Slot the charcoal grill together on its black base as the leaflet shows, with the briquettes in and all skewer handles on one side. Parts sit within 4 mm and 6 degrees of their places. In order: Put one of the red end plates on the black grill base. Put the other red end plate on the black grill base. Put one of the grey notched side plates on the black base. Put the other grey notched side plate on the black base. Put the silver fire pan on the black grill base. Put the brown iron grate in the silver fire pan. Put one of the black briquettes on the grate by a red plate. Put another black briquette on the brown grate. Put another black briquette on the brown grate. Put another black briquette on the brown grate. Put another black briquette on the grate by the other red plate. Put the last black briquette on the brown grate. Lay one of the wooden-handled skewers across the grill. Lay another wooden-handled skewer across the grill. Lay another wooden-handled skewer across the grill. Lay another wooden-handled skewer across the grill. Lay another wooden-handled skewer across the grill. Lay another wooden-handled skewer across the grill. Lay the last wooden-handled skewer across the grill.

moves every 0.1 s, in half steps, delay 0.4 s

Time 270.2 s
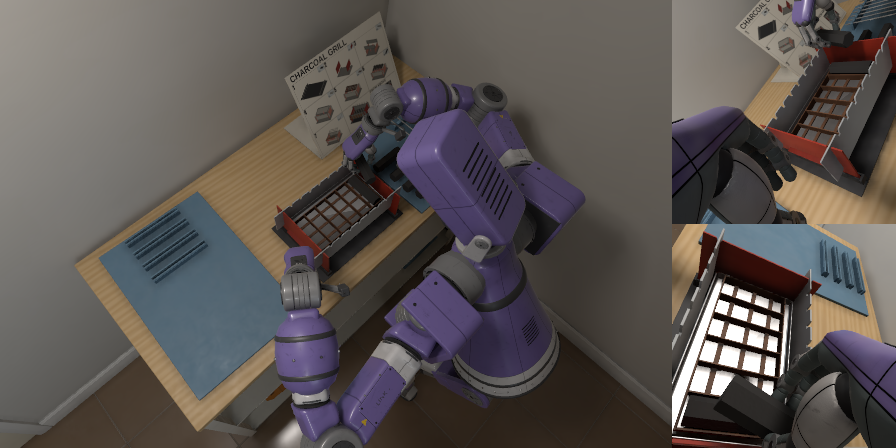C563 R522760434520597510412523458026t515527624i524569625m507569625r490542558e602724459 L487740344500600500516500401028t515475625i523432626m506432626r490460566e502721253

R491506475496480502500
R497506486
hold
R500500500500500500500
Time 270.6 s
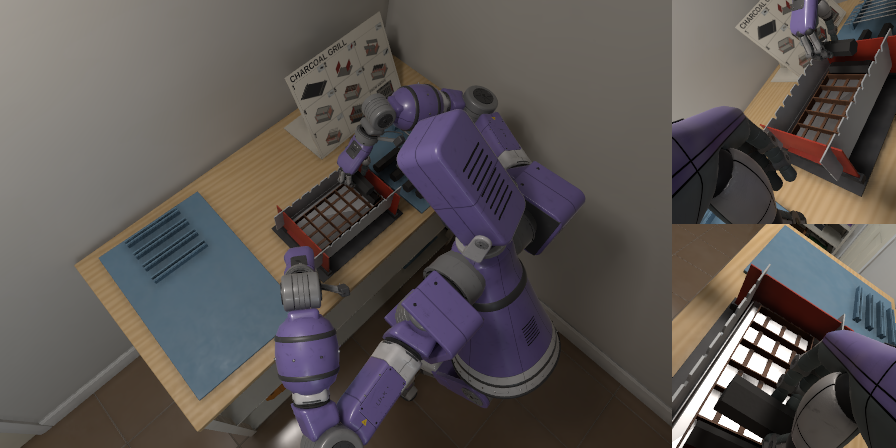C563 R518761424514598512425519436027t515527624i524569625m507569625r490542558e596725458 L487741344500600500516500401028t515475625i523432626m506432626r490460566e502721253

hold
R500502502
R498516502502500500500
R498534500
R500552500502498498500
R500564500
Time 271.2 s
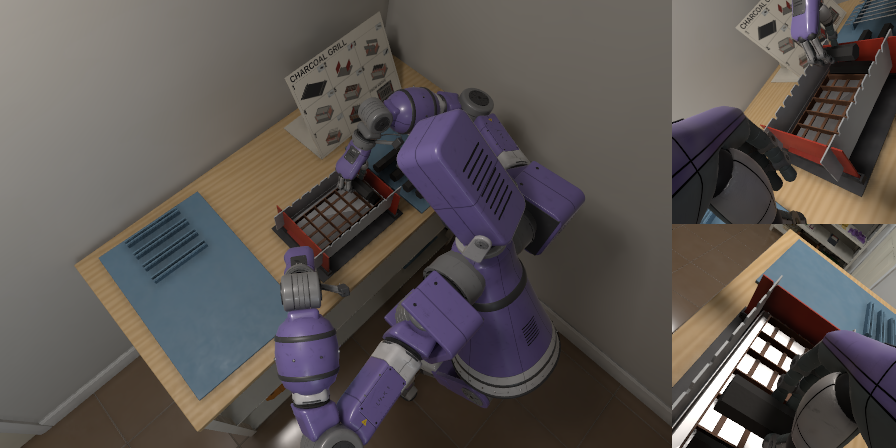C563 R518761423513598512428518433027t515527624i524569625m507569625r490542558e595726458 L487740344500600500516500401028t515475625i523432626m506432626r490460566e502721253

R500560500502500500500
R500548500
R500532500
R500524500e504506500
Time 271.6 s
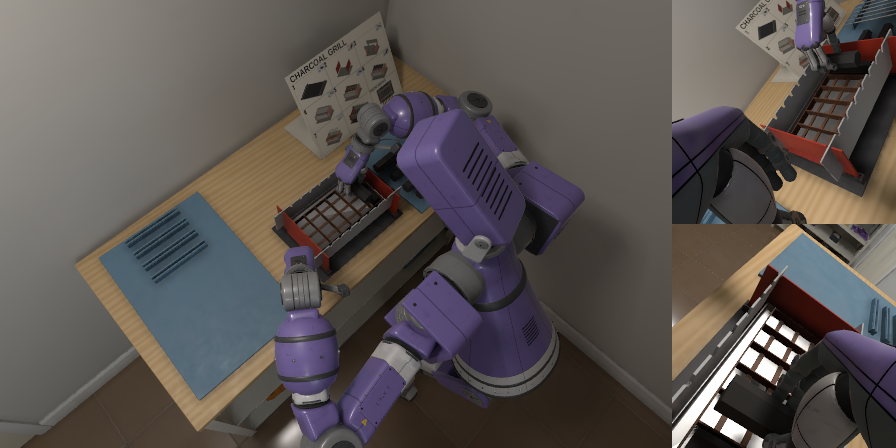C563 R518770423514598513429519433027t515527624i524569625m507569625r490542558e595731457 L487740344500600500516500401028t515475625i523432626m506432626r490460566e502721253

R500514500
hold
hold
Rt501506499i499497500r500500499
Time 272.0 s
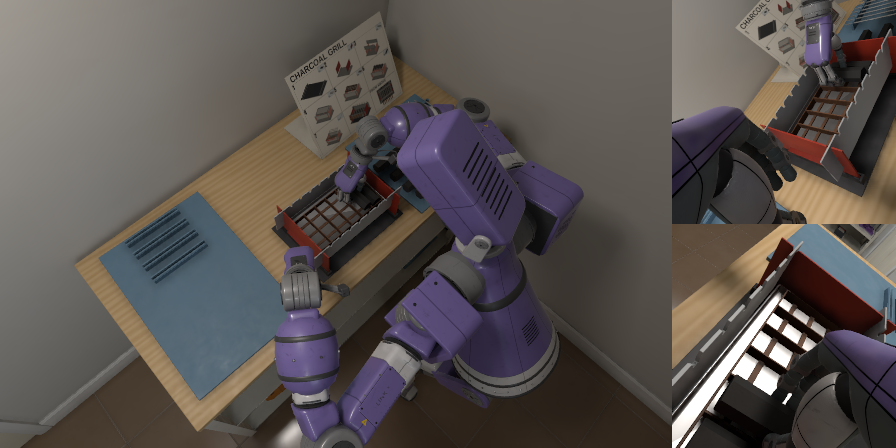C563 R518779423514598514429520433027t515527624i524569625m507569625r490542558e596735457 L487740344500600500516500401028t515475625i523432626m506432626r490460566e502721253

Rt501505499
R498500500t500502500i500499500m500499500r499500500
R498500498t500499500i500501500m500501500r500500501
R496498496t500499500i500502500m500502500
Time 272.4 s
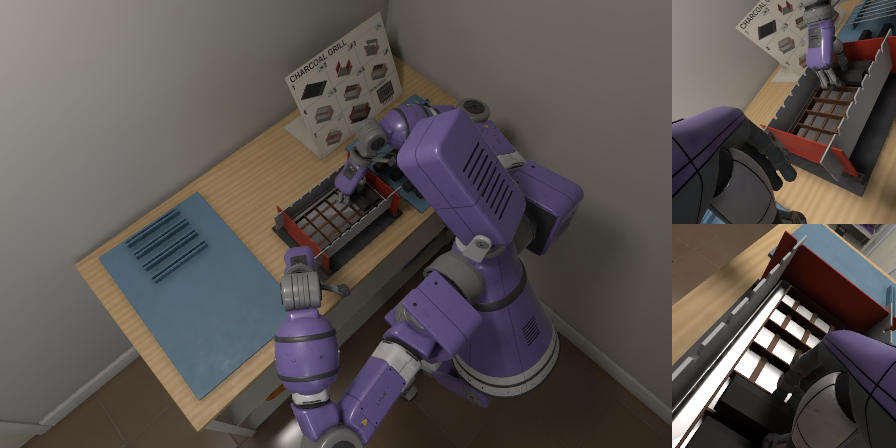C563 R518780423514598514429520433027t515527624i524568625m507569625r490542558e596735457 L487741344500600500516500401028t515475625i523432626m506432626r490460566e502721253

R495498494t500499500i500503500m500502500
hold
R498500498
Rt500499500r500499501
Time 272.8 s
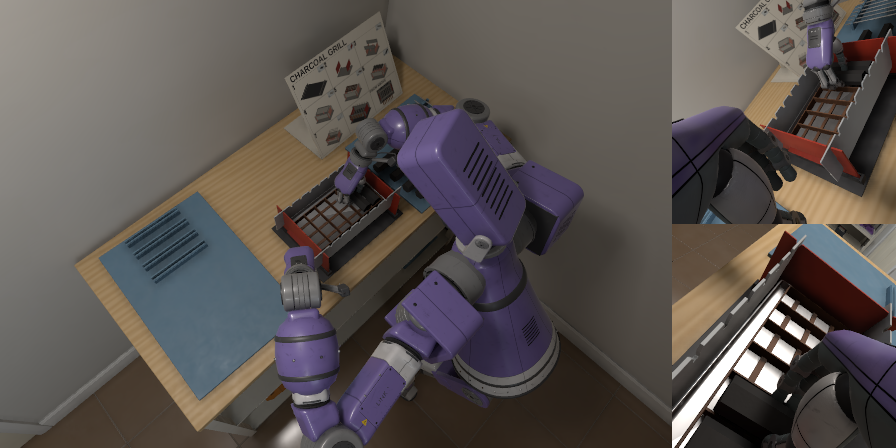C563 R518780423514598514428520433028t515525624i524568625m507569625r490542558e596735457 L487740344500600500516500401028t515475625i523432626m506432626r490460566e502721253

R500500500t500498500r500499504
R500500500498500500500t500503500i500497500m500497500r500498508
R502500502494500505500t500504500i500495500m500495500
R504500504489500511500i500495500m500495500
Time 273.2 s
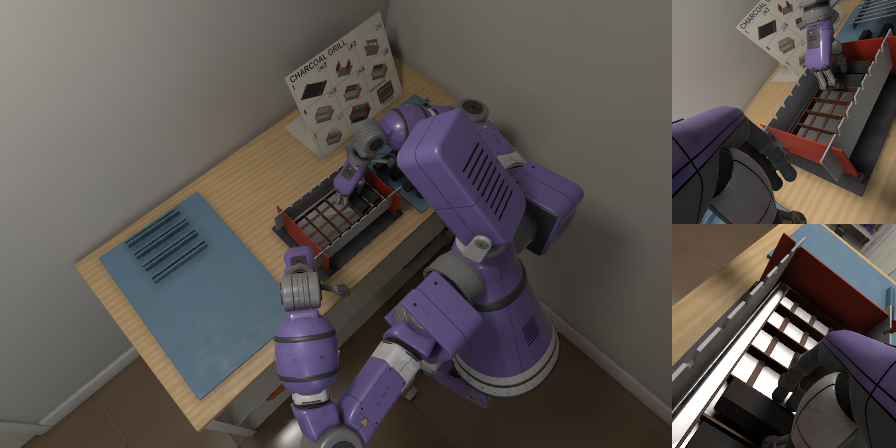C563 R517780422514598514429520433031t515525624i524571625m507571625r490542558e595735456 L487740344500600500516500401028t515475625i523432626m506432626r490460566e502721253

R505500506487502513500t500504500i500495500m500498500
R505500506487502513500t500503499i500498499m499498499r500500499
R502500502491500509500t500505499i499498499m499498499r500500497
Rt500505499i499498499m500497499
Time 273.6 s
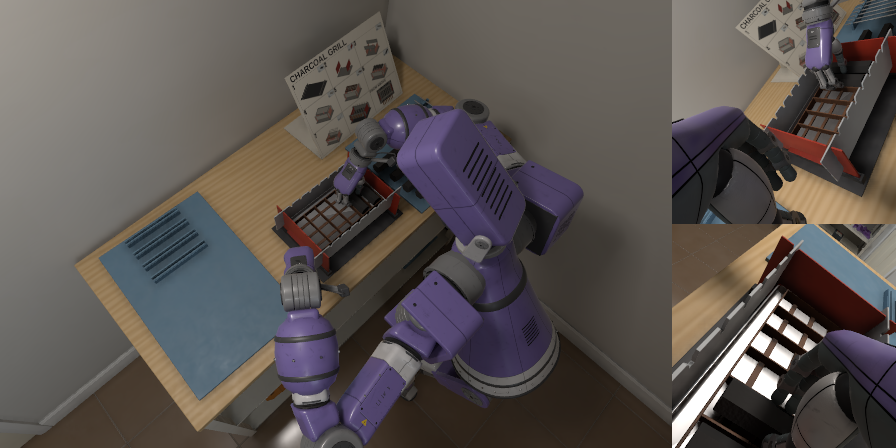C563 R517780422510599510428514432024t515528624i524567626m507567625r490540566e598736457 L487741344500600500516500401028t515475625i523432626m506432626r490460566e502721253

Rr500500497
Ri500497500r500500497
Ri500498500
Rr500501498
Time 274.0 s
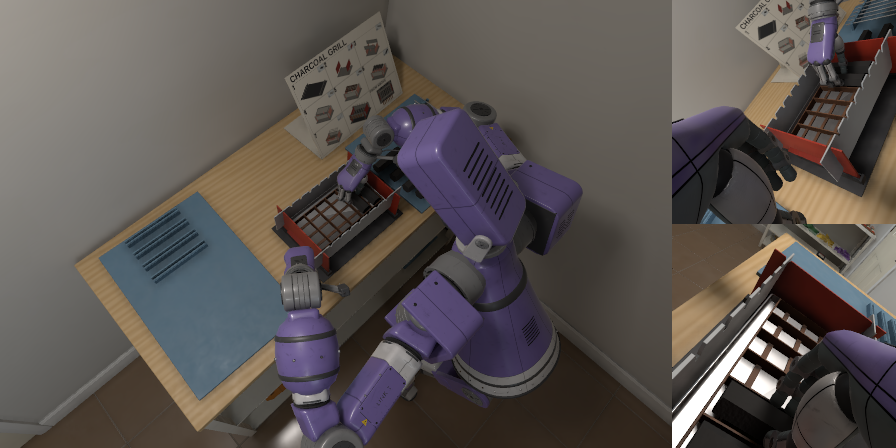C563 R517780422504600504427505432020t515530624i523565625m506565625r490540564e602739457 L487740344500600500516500401028t515475625i523432626m506432626r490460566e502721253

Rm500497500r500501498
hold
Rm500498500
Rt500501500i500499500m500500499r500500501
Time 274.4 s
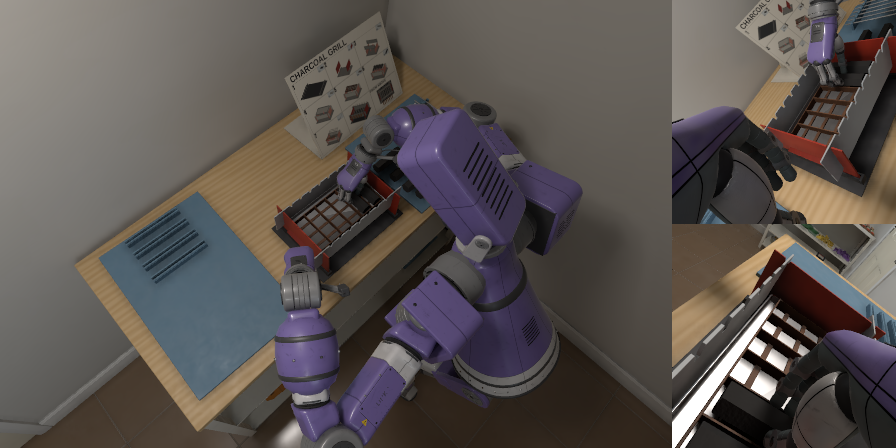C563 R517780422504600504427505432019t515530624i523564625m507565625r490541560e602739457 L487740344500600500516500401028t515475625i523432626m506432626r490460566e502721253

R500498500t500499500i500501500m500501499
R500490500t500499500i500502500m500502500
R500478500t500498500i500503500m500503500
R500464500t500494500i500505500m500505500r500499502
R500454500t500490500i500509500m500509500r500499503
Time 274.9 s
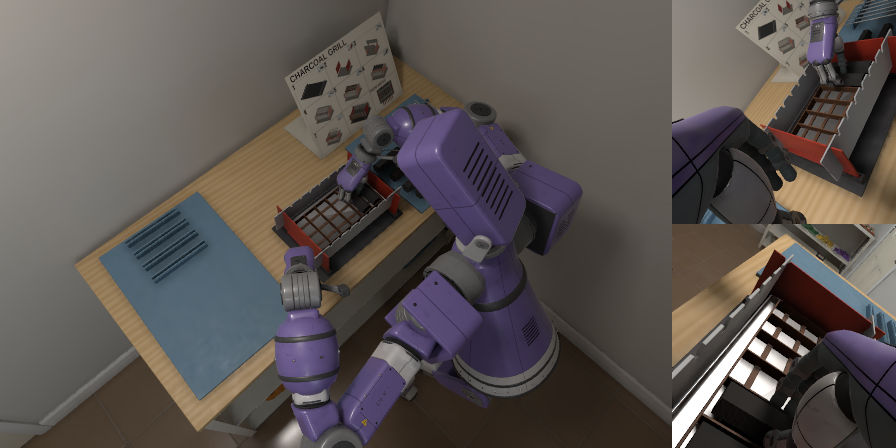C563 R517780422504600504427505432020t515530624i523564625m507565625r490541560e602739457 L487740344500600500516500401028t515475625i523432626m506432626r490460566e502721253

R503432506502506500500r500499504
R507420513502514498500r500500503e503452508
R515432525504524496500r500500503e515452509
R521458532505532493500t500499500
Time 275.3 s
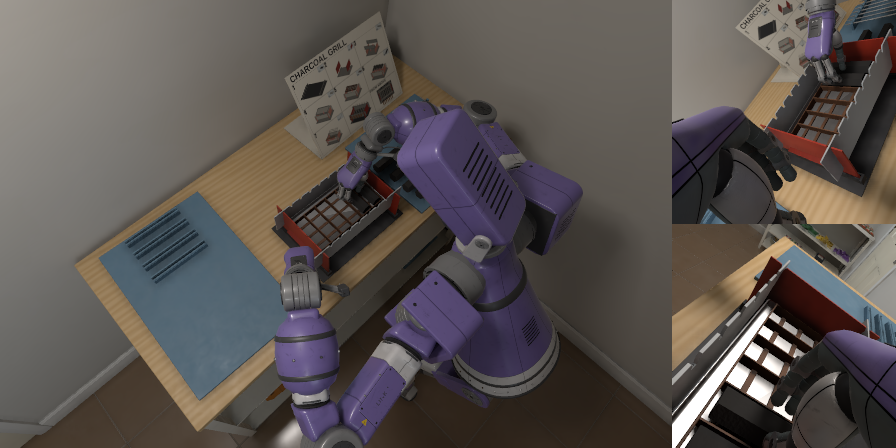C563 R517774422504600504427505432028t515526624i523569625m507569625r490540561e601736458 L487740344500600500516500401028t515475625i523432626m506432626r490460566e502721253

R524482536505536491500
R522492540503538492500
R522498538503538492500
R522498538503536492500
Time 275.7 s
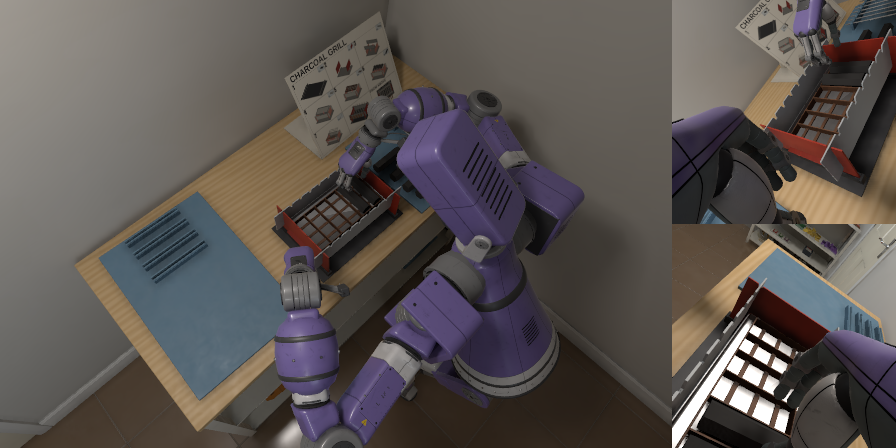C563 R519760426507600505419508442041t515519624i523575625m507575625r490540565e604727459 L487740344500600500516500401028t515475625i523432626m506432626r490460566e502720253

R522500538503536492500
R522502538503536490500
R522500538503538490500
R522500540503536492500
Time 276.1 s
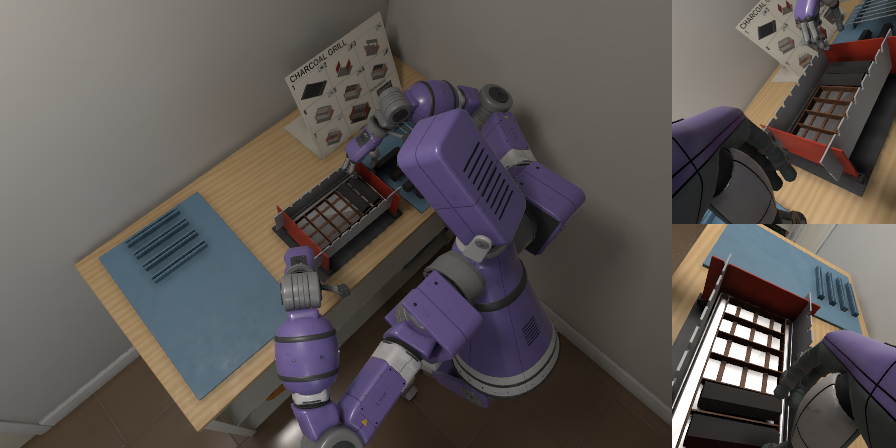C563 R525759434514599505407515466041t515519624i523575625m507575625r490540566e610725460 L487741344500600500516500401028t515475625i523432626m506432626r490460566e502721253

R522500540501538492500e520484502
R522500540499536490500
R522500540499536490500
R522500540499536490500
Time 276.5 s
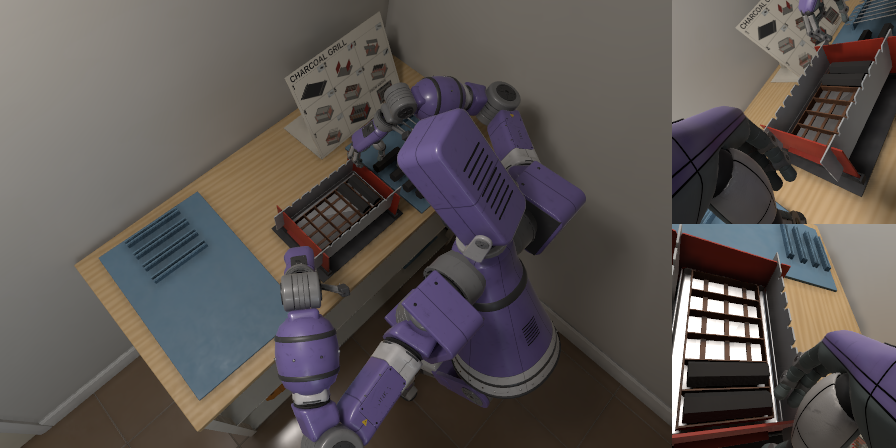C563 R530758442521598502403521492041t515519624i523575625m507575625r490540566e614723461 L487740344500600500516500401028t515475625i523432626m506432626r490460566e502721253

R524500540499538490500
R522500538499536492500
R522500540499536492500
R524502540497536492500
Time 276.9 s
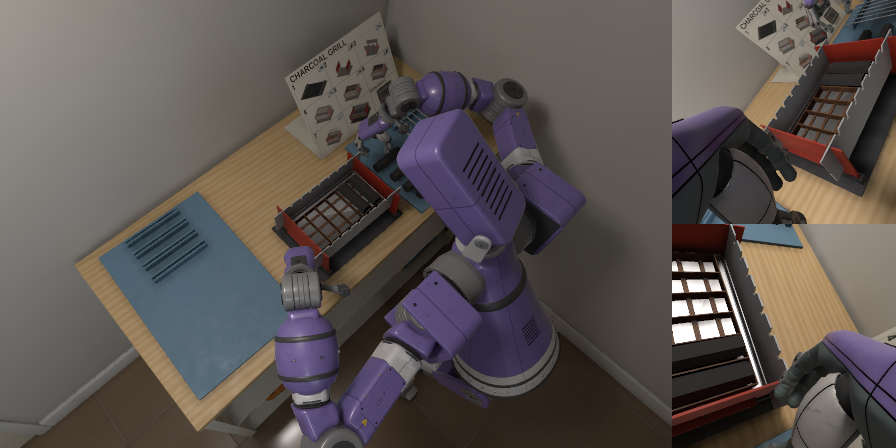C563 R535759450527596495406528517041t515519624i523575625m507575625r490540566e617721461 L487740344500600500516500401028t515475625i523432626m506432626r490460566e502721253

R524506540495538490500
R524516540495538490500
R522540538495534492500
R522566536495532494500e516518498
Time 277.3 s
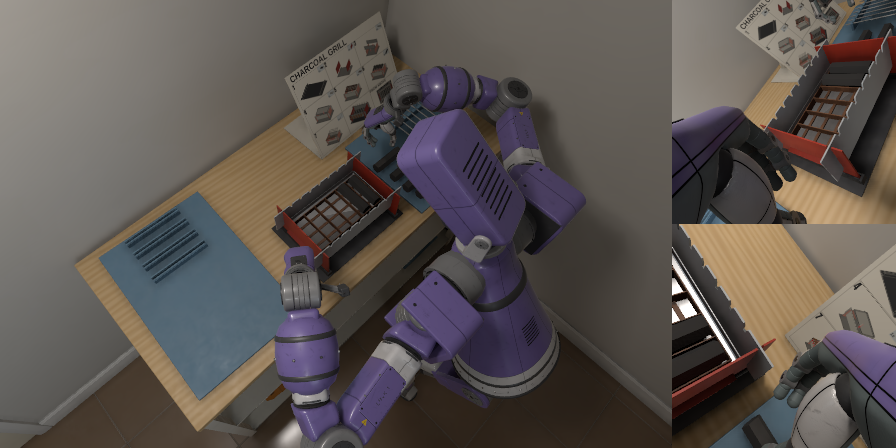C563 R540758458530594486415534541041t515519624i523575625m507575625r490540566e620720461 L487740344500600500516500401028t515475625i523432626m506432626r490460566e502721253

R517586528498524496500e514526499
R510592519500516498500e510530499
R505582508500508498500
R502556502
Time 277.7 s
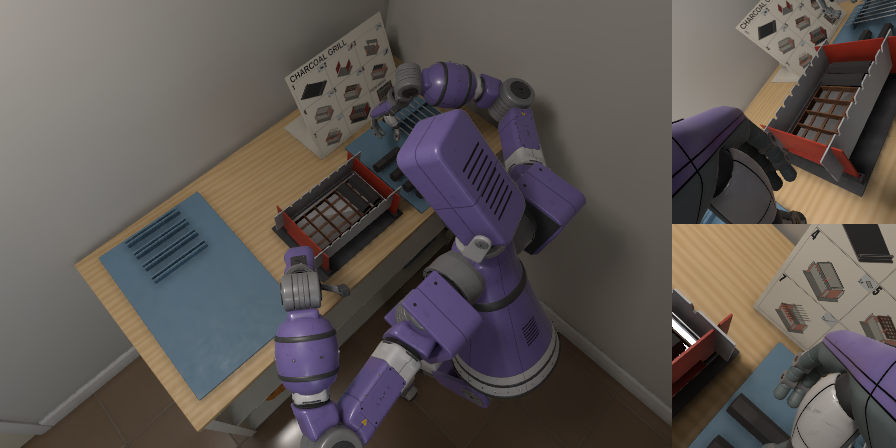C563 R545764465531592474431540560041t515519624i523575625m507575625r490540566e622722461 L487741344500600500516500401028t515475625i523432626m506432626r490460566e502721253

R500528500
hold
R500500500
hold
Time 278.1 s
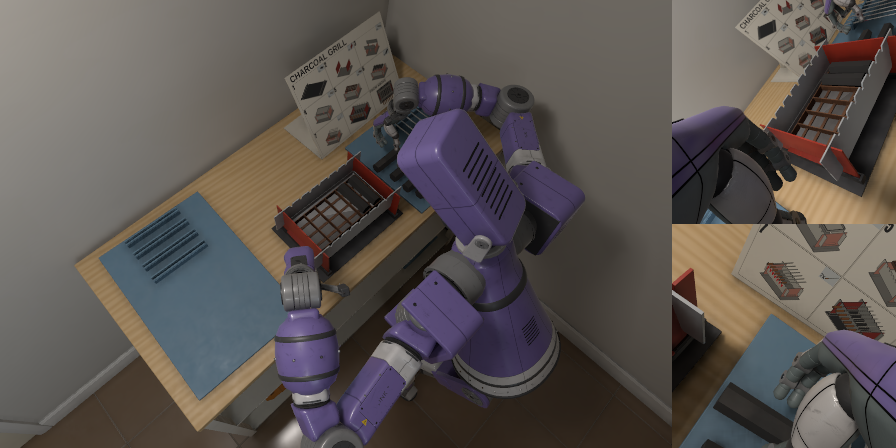C563 R547781469529591469438542566041t515519624i523575625m507575625r490540566e623728461 L487740344500600500516500401028t515475625i523432626m506432626r490460566e502721253

R500502500
R500512500
R500524502
R500538502498500500500
R500546500
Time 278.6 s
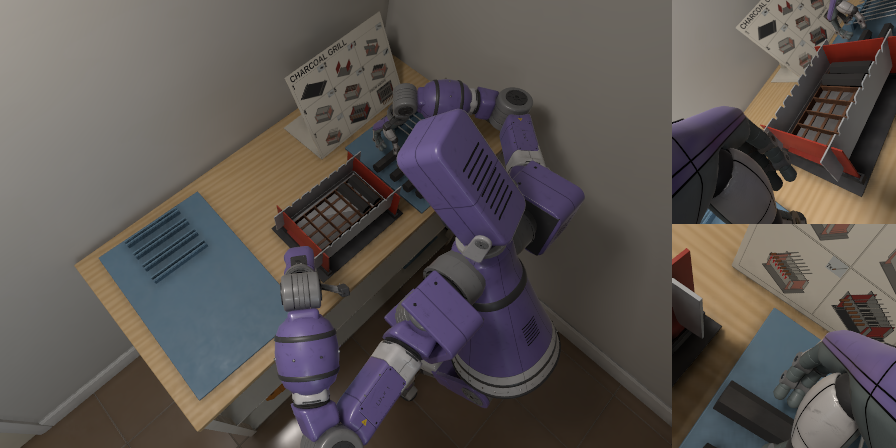C563 R547784468529591470438542566041t515519624i523575625m507575625r490540566e624729460 L487740344500600500516500401028t515475625i523432626m506432626r490460566e502721253

R500542500
R500532500
R500518500
hold
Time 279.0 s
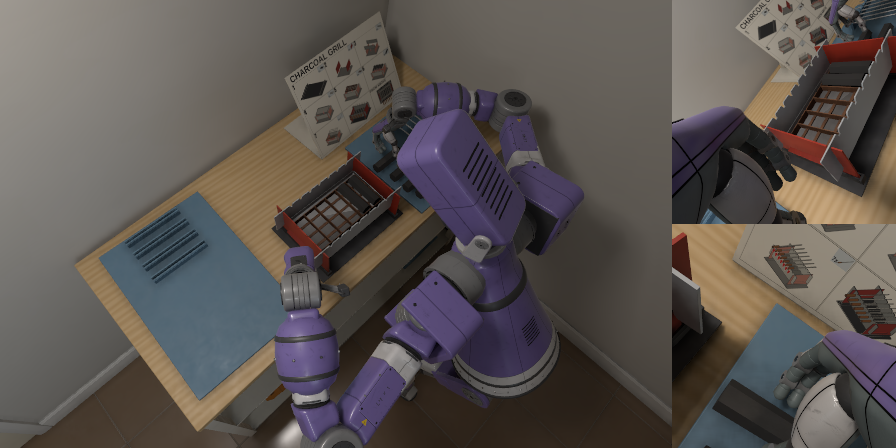C563 R547789469529591469438543566041t515519624i523575625m507575625r490540566e623732460 L487740344500600500516500401028t515475625i523432626m506432626r490460566e502721253

hold
Rt500503500i500498500m500498500
Rt500508500i500493500m500492500
Rt500502500i500499500m500498500
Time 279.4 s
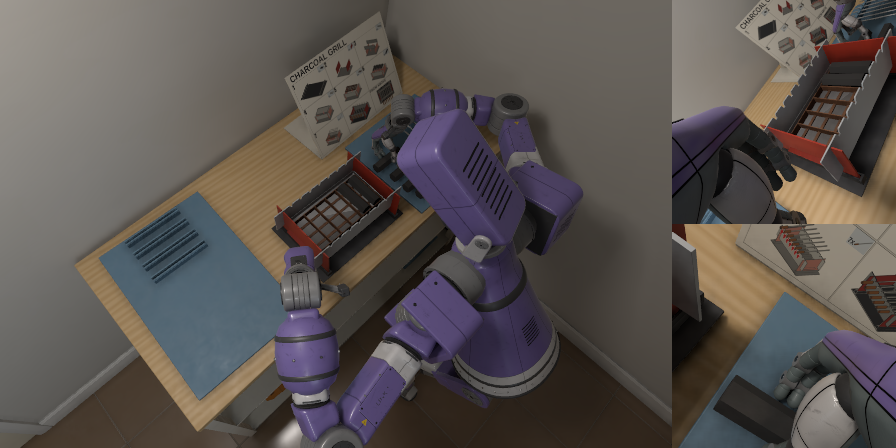C563 R547795469529591469438542566041t515519624i523574625m507575625r490540566e623733460 L487740344500600500516500401028t515475625i523432626m506432626r490460566e502721253

Rt501505499i500498500m500498500r500500498
Rt501507499i500498500m500498500r500500497
Rt500503500i500496500m500496500r500500501
Rt500497500i500496500m500496500r500500502
Rt500499500i501500500m499500500
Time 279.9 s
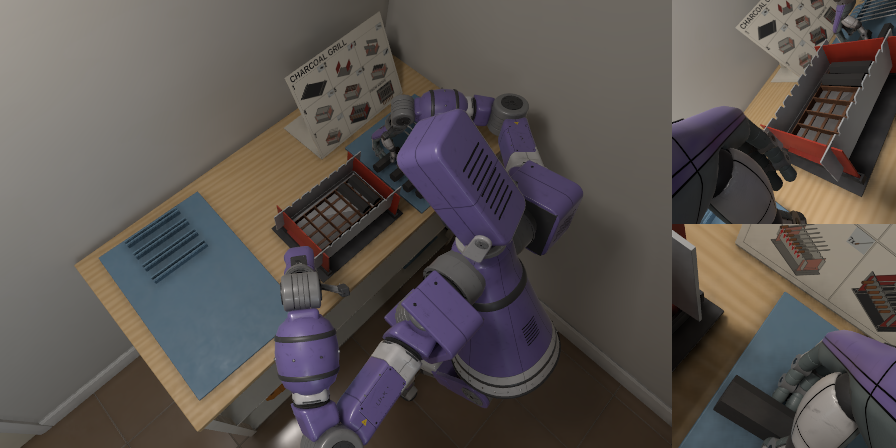C563 R547795469529591469438542566033t515523624i523571625m507571625r490540566e623734460 L487740344500600500516500401028t515475625i523432626m506432626r490460566e502721253

Rt500506499i500499500m499499500r500501498
Ri500499499m500499499r500500497
Rt500507499i499497499m500497499r500500497
Rm500496499r500500497
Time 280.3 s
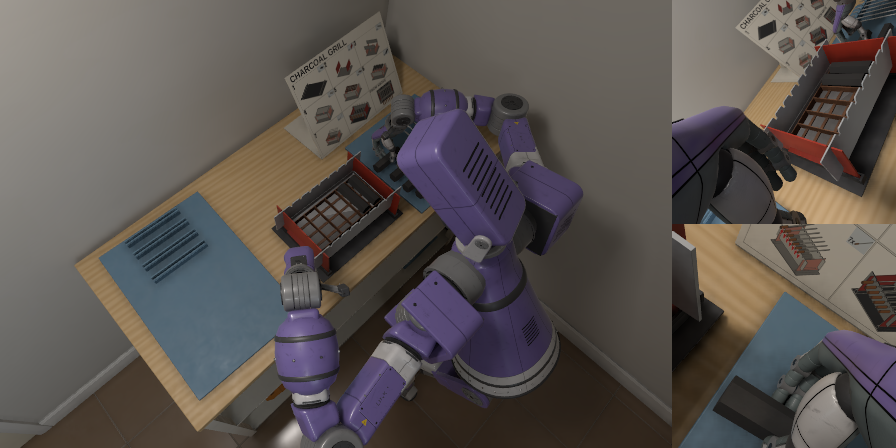C563 R547795469529591469438542566029t515524624i524568625m507568625r490540566e623734460 L487740344500600500516500401028t515475625i523432626m506432626r490460566e502721253

Rr500500497
Rr500500497
Rm500497499r500500497
R500496500
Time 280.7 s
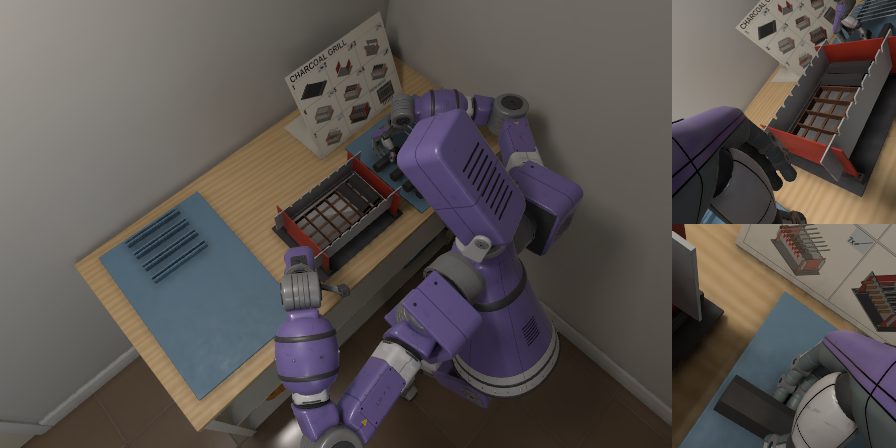C563 R547795469529591469438542566027t515527624i523568625m506569625r490540563e623733460 L487740344500600500516500401028t515475625i523432626m506432626r490460566e502721253

R500478500
R500454500r500501499
R500424498e500466504
R498404496500496500500e498458504
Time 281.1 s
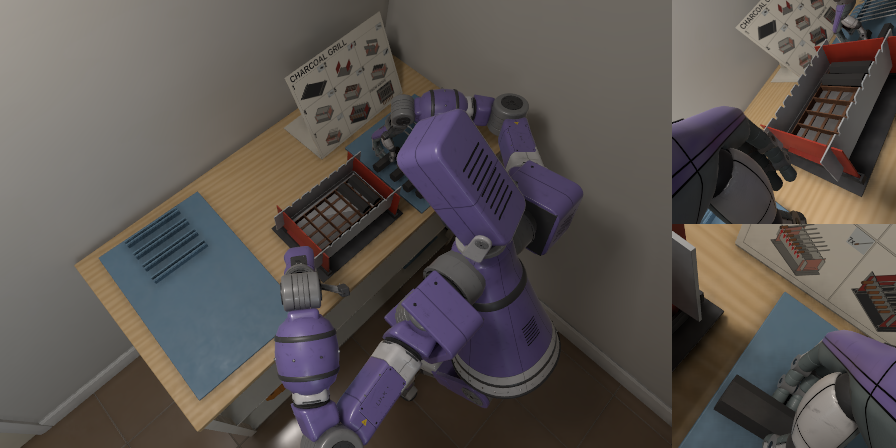C563 R547795469529591469438542566027t515527624i523568625m506568625r490540559e623733460 L487740344500600500516500401028t515475625i523432626m506432626r490460566e502721253

R493388491502490500500r500501499e492454503
R486390479502484502500e484458502
R477408466502474504500e480464502
R472436457502466504500
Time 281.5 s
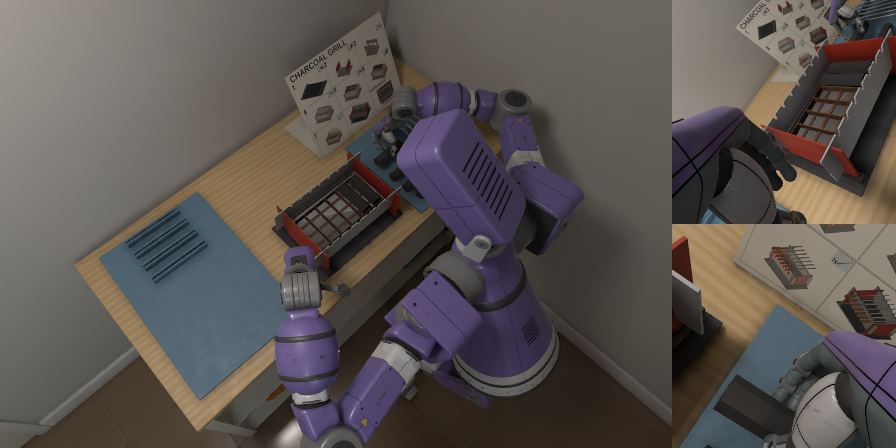C563 R547781468529591470437542566027t515527624i523568625m506568625r490541558e624728461 L487741344500600500516500401028t515475625i523432626m506432626r490460566e502721253

R469462451502462504500
R467480451503460506500
R467498451503460506500
R469500451503460506500
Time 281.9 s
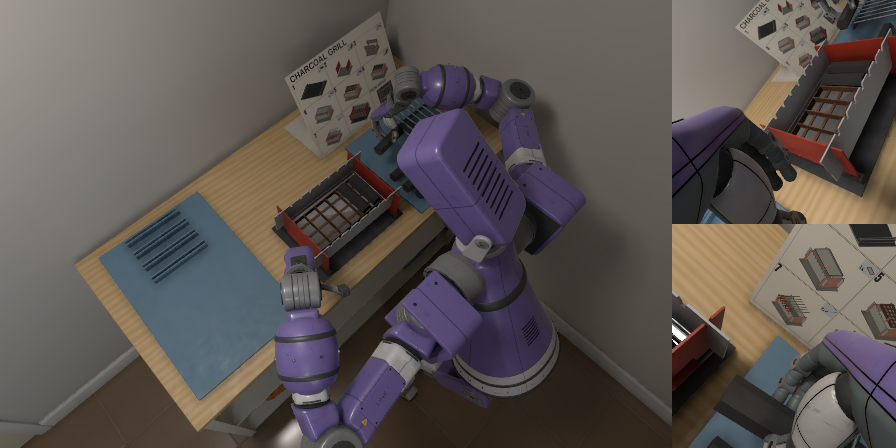C563 R543762462532592477426539555027t515527624i523568625m506568625r490542557e620720461 L487741344500600500516500401028t515475625i523432626m506432626r490460566e501721253

R469500451501460506500
R469500451501460506500
R469500451501460506500
R469500451499462508500
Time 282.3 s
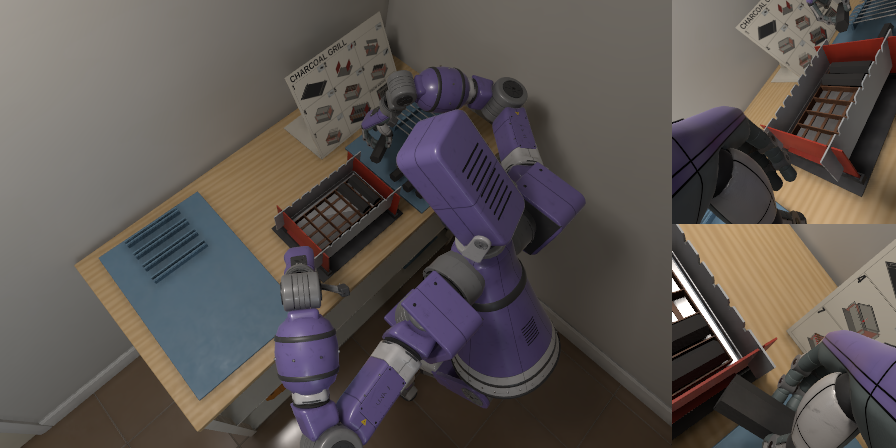C563 R536760453533594489412535532027t515527624i523568625m506568625r490542557e614720461 L487740344500600500516500401028t515475625i523432626m506432626r490460566e501721253

R469500451499462508500e471500495
R469500453499462506500
R471500453499462506500
R471502453499462506500
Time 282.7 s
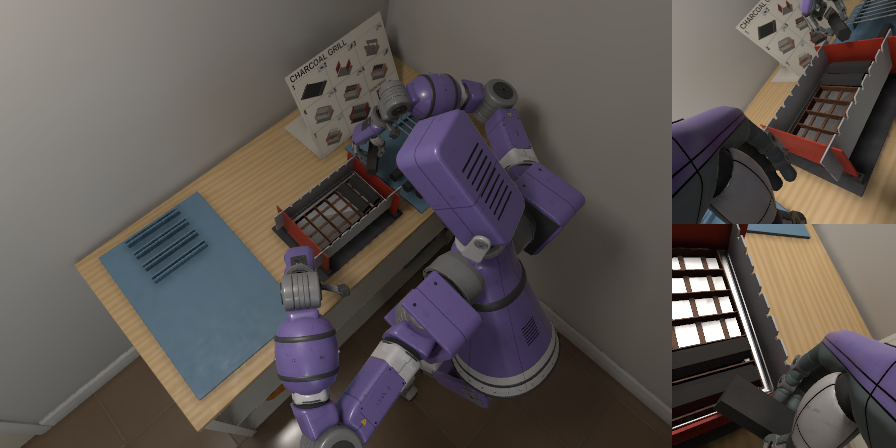C563 R529760443531595499405531505027t515527624i523568625m506568625r490542557e608722460 L487740344500600500516500401028t515475625i523432626m506432626r490460566e501721253

R471498451499460506500
R469498451497460506500
R469500453497460506500
R469500453497460506500
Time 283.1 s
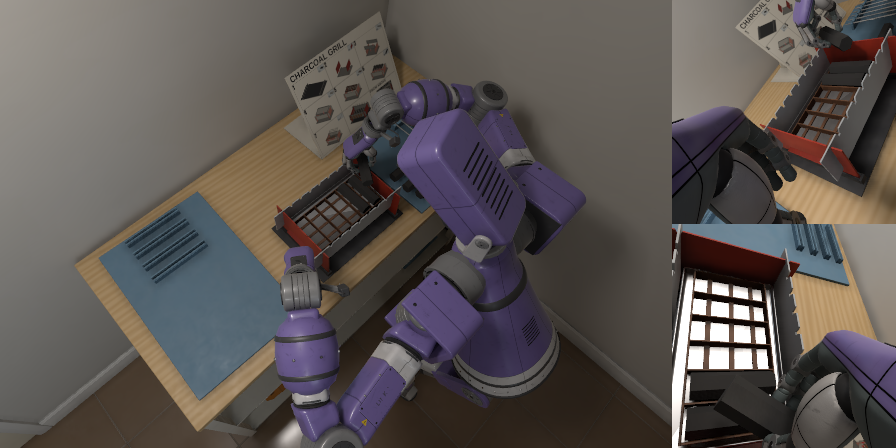C563 R522760433526596506406527478027t515527624i523568625m506568625r490542557e601722459 L487741344500600500516500401028t515475625i523432626m506432626r490460566e502721253

R471500455497462506500
R474502456495464507500
R478506464496472504500e473504489
R483508476496480502500
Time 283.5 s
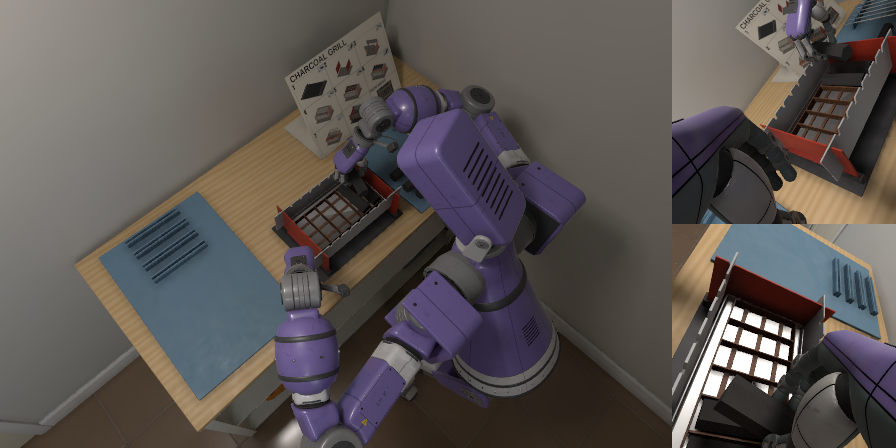C563 R516760423519598511415522452027t515527624i523568625m506568625r490542557e593724457 L487740344500600500516500401028t515475625i523432626m506432626r490460566e502721253

R491504487498490502500
R498502496
hold
R502500500500500500500
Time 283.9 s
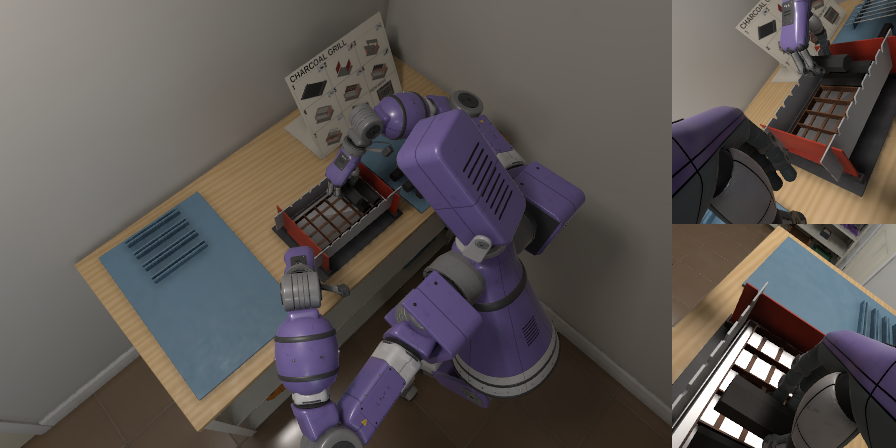C563 R510761416514598512427518434027t515527624i523568625m506568625r490542557e587726454 L487740344500600500516500401028t515475625i523432626m506432626r490460566e502721253

R500502500
R500516500502500498500
R500534500506500495500
R500552500
R500562500502498498500
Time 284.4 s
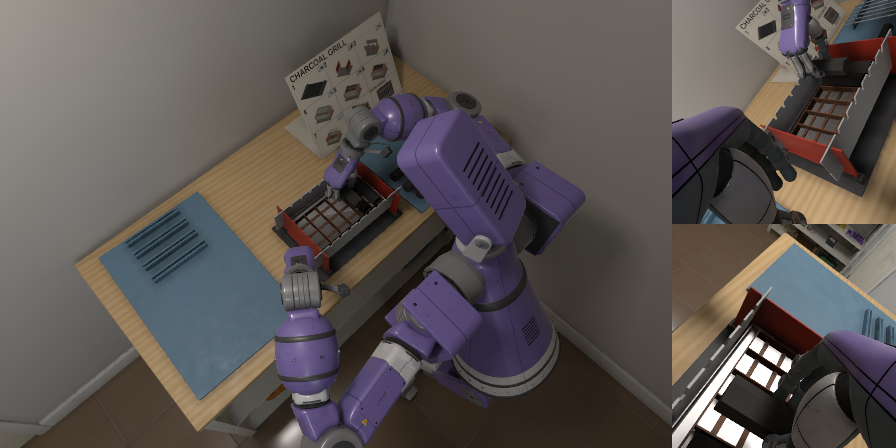C563 R510761415513598512428517433027t515527624i523568625m506568625r490542557e586726454 L487740344500600500516500401028t515475625i523432626m506432626r490460566e502721253

R500560502
R500546502
R500534500
R500526498
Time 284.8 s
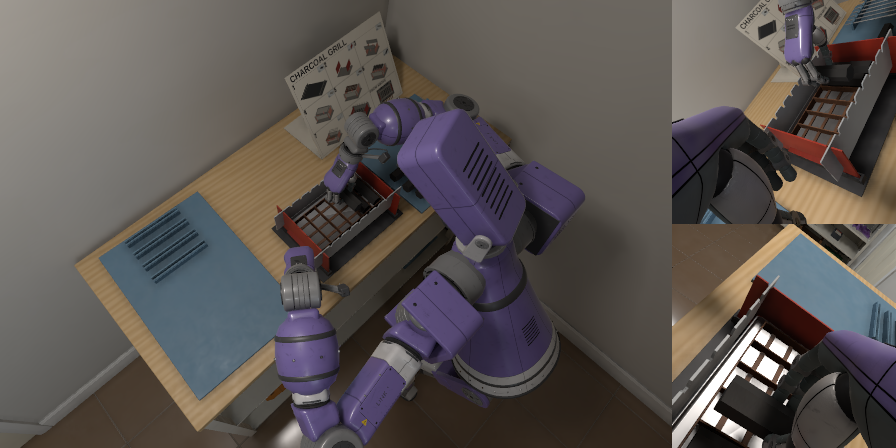C563 R510769415515598514428521433027t515527624i523568625m506568625r490542557e586731454 L487740344500600500516500401028t515475625i523432626m506432626r490460566e502721253

R500514500
hold
hold
hold
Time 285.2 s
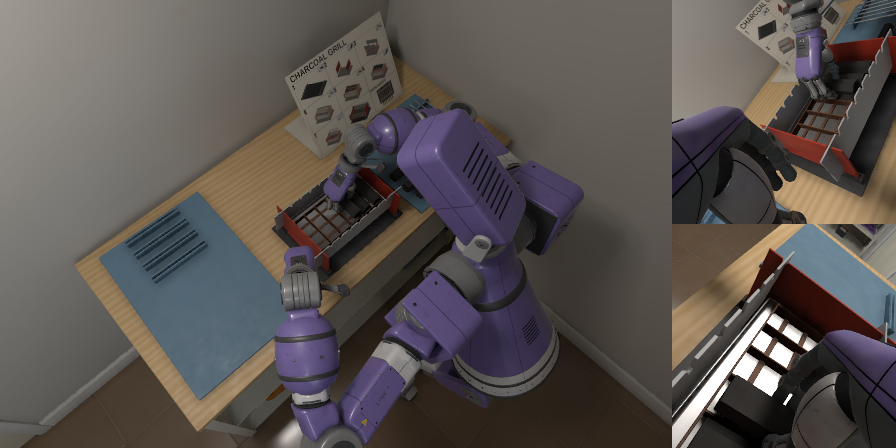C563 R510779416515598514429521433027t515527624i523568625m506568625r490542557e587735453 L487740344500600500516500401028t515475625i523432626m506432626r490460566e502721253

R498500498t500503500i500499500m500498500
R498500496t500499500i500499500m500499500
R496498496i500501500m500501500
R496498496t500499500i500502500m500502500
R496498496
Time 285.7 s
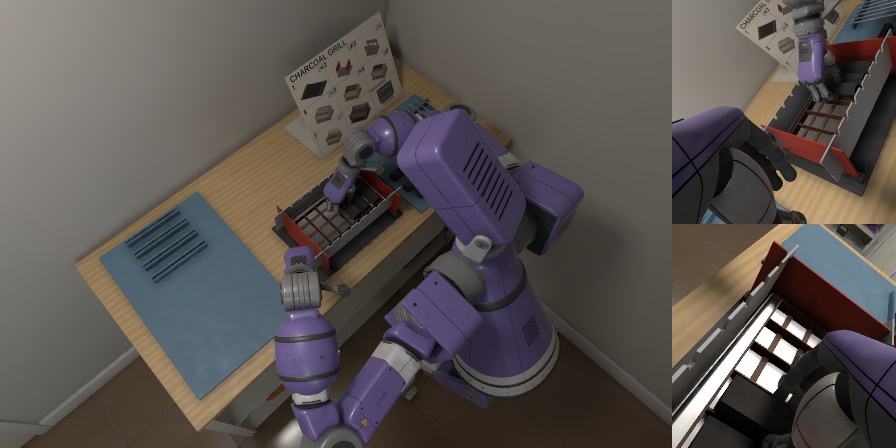C563 R510780416515598514429521433027t515526624i523568625m506568625r490542557e587736453 L487740344500600500516500401028t515475625i523432626m506432626r490460566e502721253

hold
Ri500499500
Rt500499500i500499500r500499502
Rt500503500m500497500r500498509
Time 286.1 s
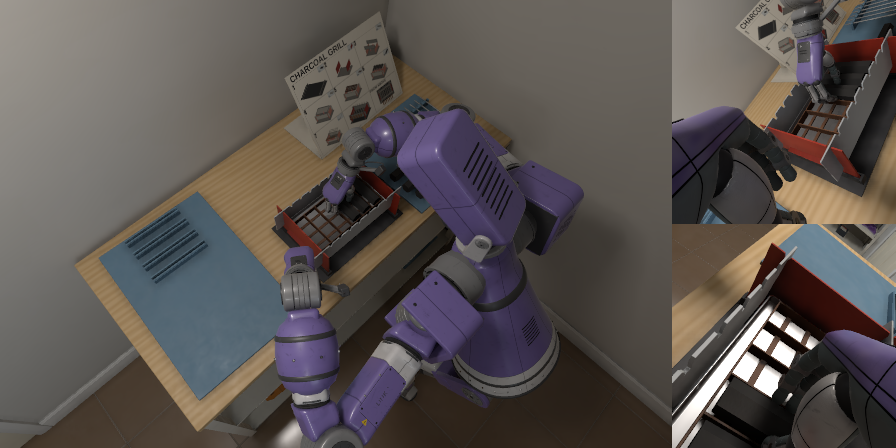C563 R509780415515598514429521433030t515525624i523570625m506570625r490542557e586735453 L487740344500600500516500401028t515475625i523432626m506432626r490460566e502721253

R502500502495502507500t500505500i500496500m500495500
R504500504489502513500m500495500e529508511
R507500505485502516500t500503500i500496500m500499500
R505500506485500514500t500501500i500501500m500499500
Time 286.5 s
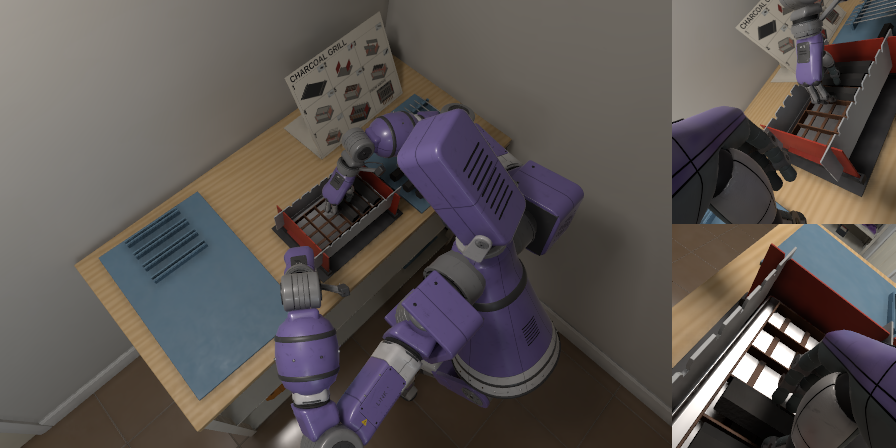C563 R509780415515598514429521433030t515525624i523569625m506570625r490541560e586735453 L487740344500600500516500401028t515475625i523432626m506432626r490460566e502721253

R502502504491500509500t500505499i500499500m500497499r500500498
Rr500500497
Ri500498500
Rt500505499i500498500m500496499r500500497
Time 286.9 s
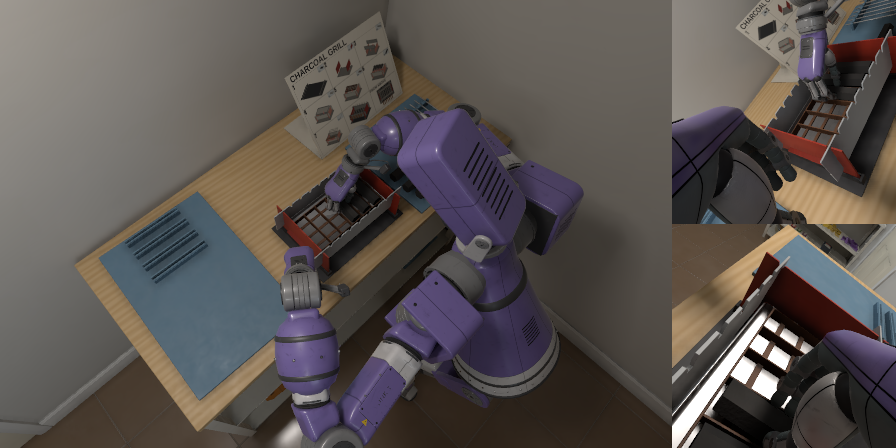C563 R510780415506600505427508432022t515529624i523566625m506566625r490540566e592738455 L487740344500600500516500401028t515475625i523432626m506432626r490460566e502721253

Rr500500497
hold
Rr500501498
hold
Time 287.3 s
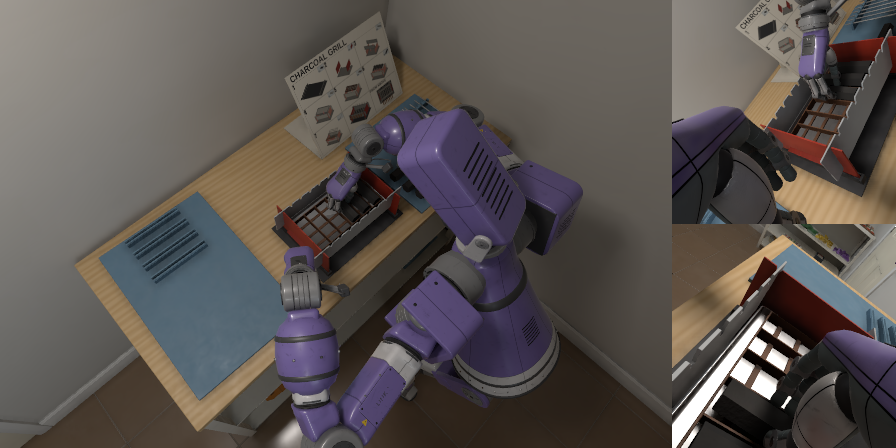C563 R510780415504600504427506432020t515530624i524565625m506565625r490540563e593739455 L487740344500600500516500401028t515475625i523432626m506432626r490460566e502721253

Rt500504499m500497499
R500500500t500501500i500499500m500499500r500499500
R500496500t500499500i500501500m500501500r500499501
R500488500i500502500m500502500
R500478500t500498500i500502500m500503500
R500466500t500494500i500505500m500505500r500500502
